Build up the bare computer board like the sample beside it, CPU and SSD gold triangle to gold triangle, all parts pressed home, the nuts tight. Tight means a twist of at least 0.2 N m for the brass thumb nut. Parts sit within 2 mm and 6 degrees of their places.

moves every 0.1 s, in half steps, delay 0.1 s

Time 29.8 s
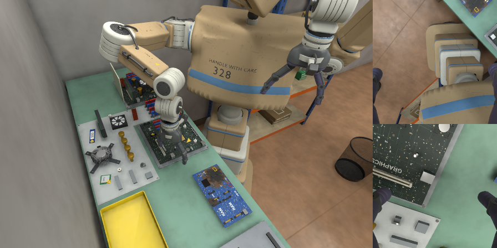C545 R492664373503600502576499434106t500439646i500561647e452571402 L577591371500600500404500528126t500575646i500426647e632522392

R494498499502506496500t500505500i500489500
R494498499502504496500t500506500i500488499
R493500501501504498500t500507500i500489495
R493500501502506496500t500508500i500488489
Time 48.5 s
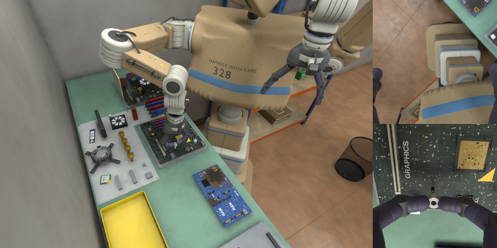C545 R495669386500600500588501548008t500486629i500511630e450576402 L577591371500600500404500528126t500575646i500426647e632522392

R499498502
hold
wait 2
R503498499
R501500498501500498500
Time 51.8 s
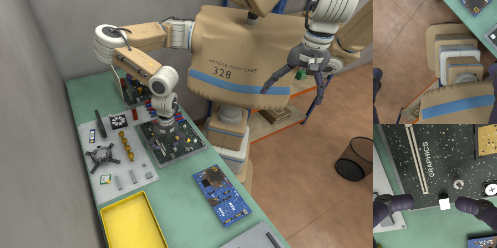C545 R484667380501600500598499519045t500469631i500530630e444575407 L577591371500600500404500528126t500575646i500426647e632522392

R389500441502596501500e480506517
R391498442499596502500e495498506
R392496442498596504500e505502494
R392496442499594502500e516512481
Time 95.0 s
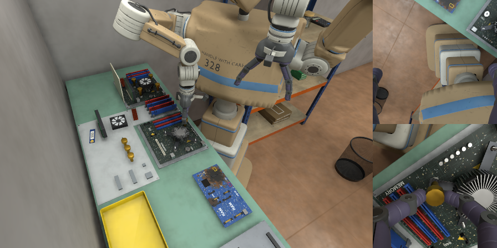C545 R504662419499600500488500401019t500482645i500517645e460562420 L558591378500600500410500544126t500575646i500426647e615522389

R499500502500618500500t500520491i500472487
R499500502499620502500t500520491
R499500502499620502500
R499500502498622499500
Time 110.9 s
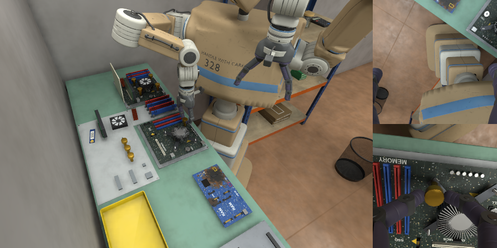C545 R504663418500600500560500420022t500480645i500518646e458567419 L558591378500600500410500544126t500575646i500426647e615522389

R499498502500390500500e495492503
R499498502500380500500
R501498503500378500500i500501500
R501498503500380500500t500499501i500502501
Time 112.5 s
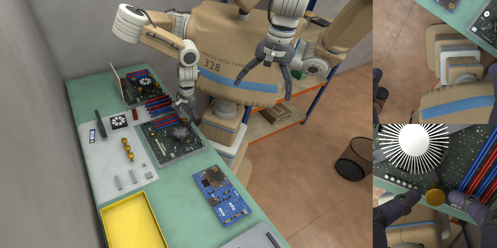C545 R504663418500600500415500553032t500475646i500524646e459564420 L558591378500600500410500544126t500575646i500426647e615522389

R499496502500380500500
R499496502500376500500e501494503
R501498503500378500500
R501498503500378500500
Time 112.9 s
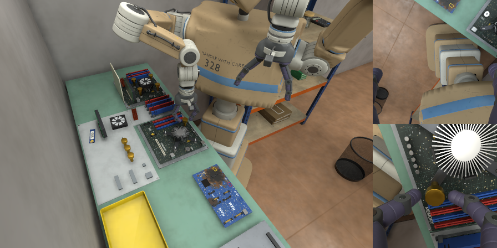C545 R504663418499600500405499467032t500475646i500524646e460563420 L558591378500600500410500544126t500575646i500426647e615522389

R499498502500378500500t500505500i500495500e499496502
R499498502500378500500t500503500i500494499
R501498503500384500500t500518494i500473489
R501498503500412500500t500504500i500496500
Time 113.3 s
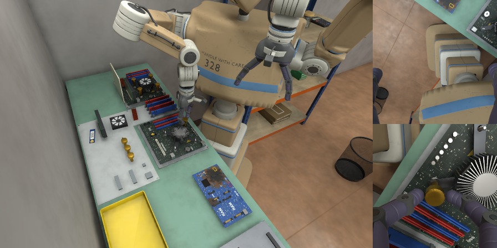C545 R504663419499600500465500406024t500479645i500519646e460562420 L558591378500600500410500544126t500575646i500426647e615522389

R501498503502452501500t500502500i500495499
R501498503500524500500t500519491i500470485e502496501
R501498503500588500500t500535479i500451464
R501498503500616500500t500540472i500446453
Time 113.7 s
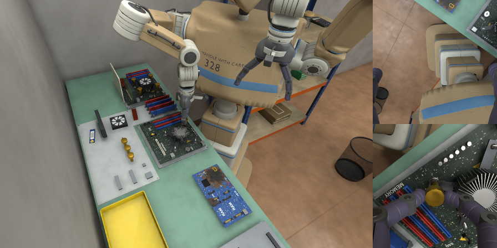C545 R504663418499600500476500403018t500482645i500517645e461562420 L558591378500600500410500544126t500575646i500426647e615522389

R501498503500622500500t500539473
R501496503498622499500t500539473
R501496503498622499500e497500501
R501496503500622500500i500446453
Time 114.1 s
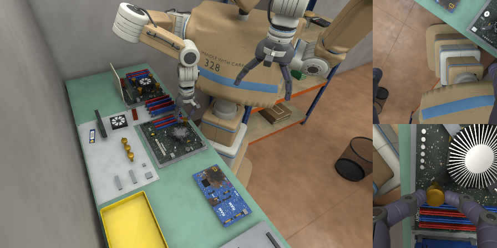C545 R504663419500600500410500457017t500483644i500517645e460564420 L558591378500600500410500544126t500575646i500426647e615522389

R501496503500622500500
R501496503500622500500
R501496503498624499500e497502501
R501496503498622499500
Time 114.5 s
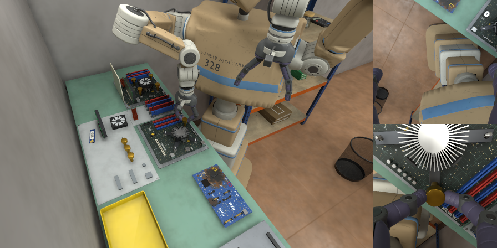C545 R504663418500600500410499544017t500483644i500517645e459564420 L558591378500600500410500544126t500575646i500426647e616522388

R501496503500622500500
R501496503500624500500
R501496503500622500500e499500502
R501496503500622500500
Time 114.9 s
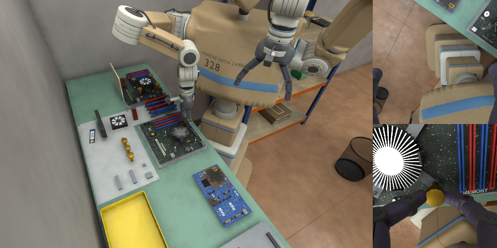C545 R504663418500600500478500598017t500483644i500516645e459565420 L558591378500600500410500544126t500575646i500426647e616522388

R501496503500624500500
R501496503497622501500
R501496503497620501500
R502496501500622500500e497500501
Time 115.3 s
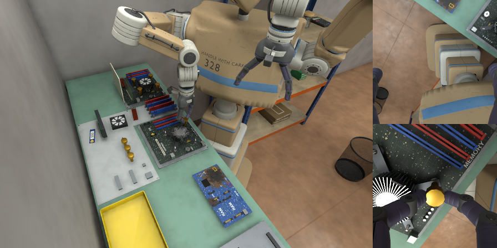C545 R504663419499600500563500578017t500483644i500516645e458566420 L558591378500600500410500544126t500575646i500426647e616522389

R502496501500622500500
R501496503500622500500
R501496503499622502500
R502496501499620502500e498498499
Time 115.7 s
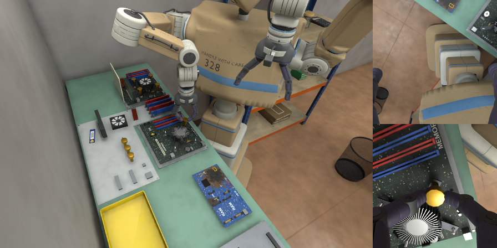C545 R504663419500600500600500499017t500483644i500516645e458567420 L558591378500600500410500544126t500575646i500426647e616522389

R502496501497622501500
R501496503498622499500
R501496503500616500500
R502496501500574500500
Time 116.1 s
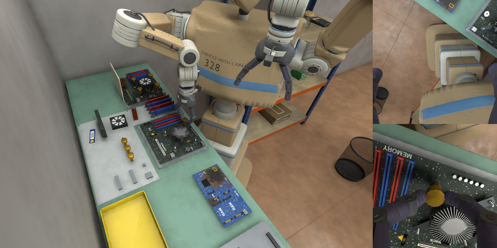C545 R504663419500600500563500423017t500483644i500516645e458567419 L558591378500600500410500544126t500575646i500426647e615522389

R502496501500528500500
hold
R501496503500500500500
hold
hold
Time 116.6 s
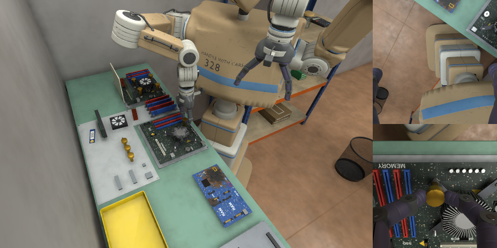C545 R504663419500600500544500410017t500483644i500516645e457568419 L558591378500600500410500544126t500575646i500426647e615522389

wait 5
R503494503500498500500t500522490i500466482
R503494503500492500500t500499500i500499500
R501496503500464500500t500498500i500502500e501492503
R501496503502434501500t500497500i500503500
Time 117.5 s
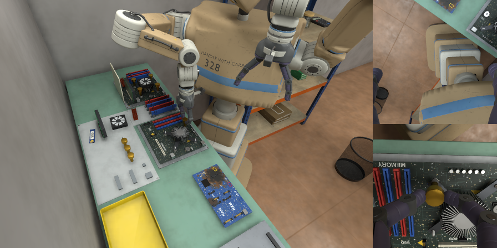C545 R504663418500600500549500413020t500481645i500518646e458568419 L558591378500600500410500544126t500575646i500426647e615522389

R501496503501406503500
R501498503500388500500i500501500
R499498502500378500500
R499498502500378500500e499492502
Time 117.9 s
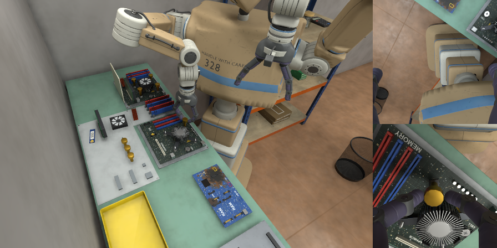C545 R504663419500600500594500467025t500479645i500520646e458567419 L558591378500600500410500544126t500575646i500426647e615522389

R501498503500380500500
R501498503500378500500
R500498500500378500500
R500498500500380500500e504498501
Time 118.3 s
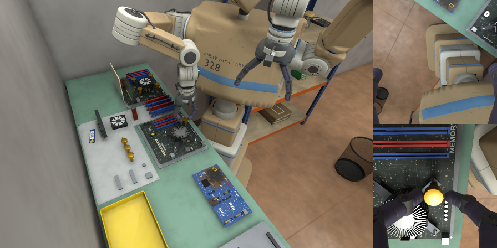C545 R504663419500600500585500553025t500479645i500520646e458566420 L558591378500600500410500544126t500575646i500426647e615522389

R501498503500376500500
R501498503500378500500t500499500i500503500
R501498503500378500500t500498501i500504501e504494501
R499498502500376500500t500497501
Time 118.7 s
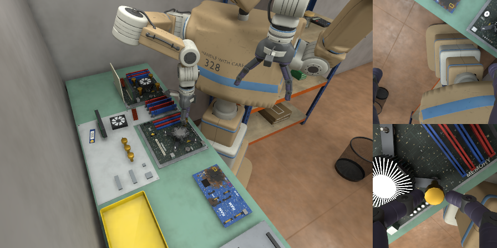C545 R504663419500600500512500599026t500478645i500521646e459566420 L558591378500600500410500544126t500575646i500426647e615522389

R499496502500378500500
R499496502500378500500
R501498503500378500500i500501500
R501498503500378500500e502494501
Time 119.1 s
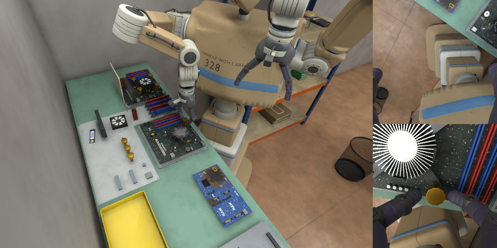C545 R504663418500600500430500571031t500476646i500524647e459564420 L558591378500600500410500544126t500575646i500426647e615522389

R501498503500378500500
R499498502500376500500t500499501
R499498502500376500500
R499498502500376500500e499494502
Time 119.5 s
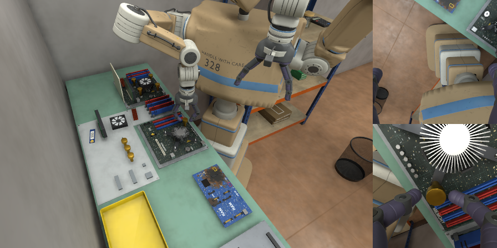C545 R504663419499600500400499490033t500475646i500524647e460564420 L558591378500600500410500544126t500575646i500426647e615522388

R501498503500376500500
R501498503500380500500t500506500i500494500
R501498503500378500500i500490500
R499498502502382501500t500506500i500495500e499494502
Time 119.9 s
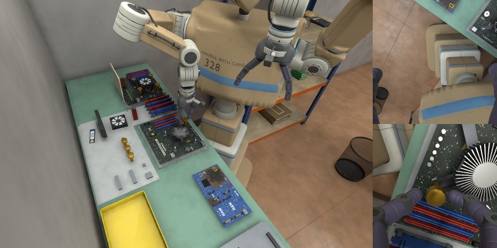C545 R504663419499600500445500416028t500478647i500522647e460563420 L558591378500600500410500544126t500575646i500426647e615522388

R499496502502412501500t500506500i500499500
R501496503500456500500t500512495i500483493
R501498503500524500500t500526487i500463479
R500498500500584500500t500535478i500451465
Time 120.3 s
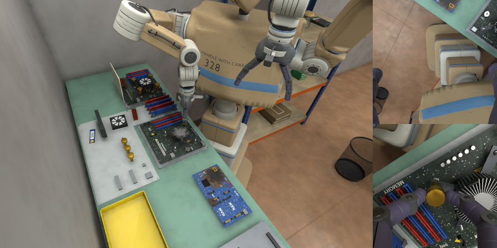C545 R504663419499600500492500400019t500483646i500518647e461562420 L558591378500600500410500544126t500575646i500426647e615522389

R500496500498614499500t500532480i500453467
R501496503498622499500t500534479i500452466e497500501
R501496503500622500500
R499496502500620500500t500534479i500451465
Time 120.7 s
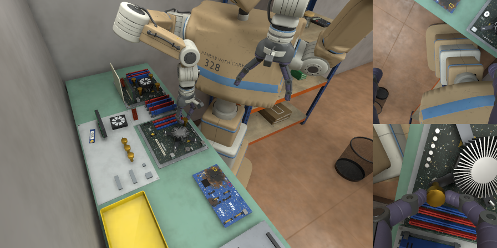C545 R504663419500600500422500438017t500484645i500518646e460563420 L558591378500600500410500544126t500575646i500426647e615522389

R499496502500622500500
R501496504500620500500e499500502
R501496504499622502500
R501496504499618502500
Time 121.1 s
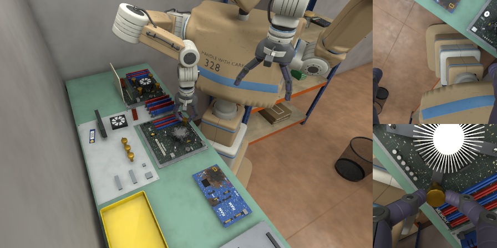C545 R504663418500600500402500522017t500484645i500518646e460564420 L558591378500600500410500544126t500575646i500426647e616522388

R501496504498622499500
R503496505498620499500
R503496505500622500500e496498501
R503496505500622500500
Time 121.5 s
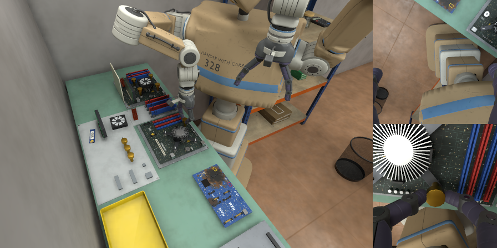C545 R504663418499600500455500589017t500484645i500517646e459565420 L558591378500600500410500544126t500575646i500426647e616522389

R503496505500622500500
R505496504500622500500
R505496504500622500500
R505496504498622499500e496498501
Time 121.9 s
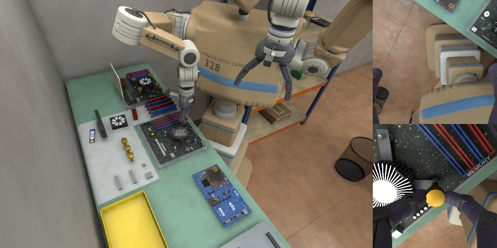C545 R503663418499600500542500591017t500484645i500517646e459566420 L558591378500600500410500544126t500575646i500426647e616522389

R505496504498620499500
R506496502500622500500i500452466
R504496501500622500500
R504496501498622499500e496502501
